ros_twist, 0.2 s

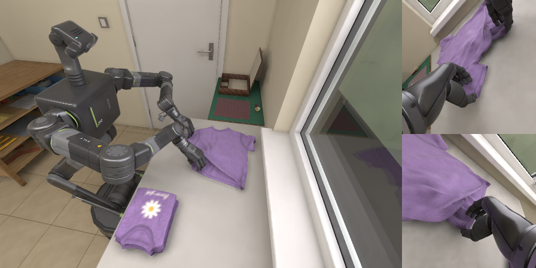R 547 -42 25, -1 0 -100, 98 -18 -1, 36, tips 16 21 125, 21 72 126, 4 72 125, -12 73 122, -27 75 109. L 442 155 25, 0 0 -100, -99 11 0, 32, tips 15 -23 124, 21 -71 125, 4 -70 126, -12 -71 121, -27 -73 109. Base. Camera 666 -626 749, -12 74 -66, 99 16 1

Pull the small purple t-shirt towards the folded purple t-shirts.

right_twist: {linear: {x: 0.000, y: -0.002, z: -0.009}, angular: {x: -0.01, y: 0.00, z: 0.00}}
right_gripper: {position: 0.036}
right_thumb: {thumb_x: 0.000, thumb_y: 0.000, thumb_z: 0.000}
right_index: {index_x: 0.000, index_y: 0.000, index_z: 0.000}
right_middle: {middle_x: 0.000, middle_y: 0.000, middle_z: 0.000}
right_ring: {ring_x: 0.000, ring_y: 0.000, ring_z: 0.000}
right_little: {little_x: 0.000, little_y: 0.000, little_z: 0.000}
left_twist: {linear: {x: -0.002, y: -0.001, z: -0.012}, angular: {x: 0.00, y: 0.00, z: 0.00}}
left_gripper: {position: 0.032}
left_thumb: {thumb_x: 0.000, thumb_y: 0.000, thumb_z: 0.000}
left_index: {index_x: 0.000, index_y: 0.000, index_z: 0.000}
left_middle: {middle_x: 0.000, middle_y: 0.000, middle_z: 0.000}
left_ring: {ring_x: 0.000, ring_y: 0.000, ring_z: 0.000}
left_little: {little_x: 0.000, little_y: 0.000, little_z: 0.000}
cmd_vel: {linear: {x: 0.000, y: 0.000}, angular: {z: 0.00}}
